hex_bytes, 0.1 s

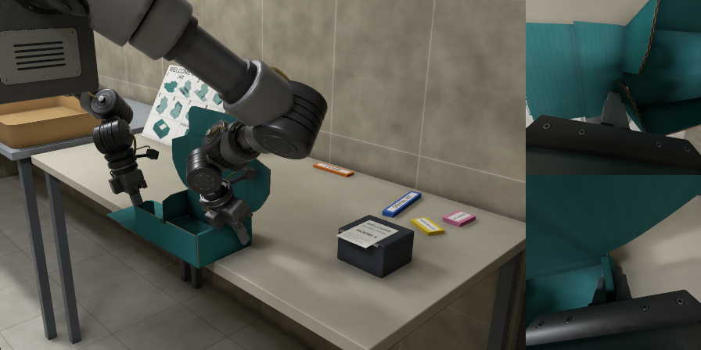R -50 543 1109, 33 88 34, 71 0 -71, 9. L -298 546 1231, 29 95 -9, 48 -23 -85, 0. Base. Camera 1353, 0 34 94, 100 0 0

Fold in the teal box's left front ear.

800800800800800800EFD8318AC8317F47D27AFFFF800800800
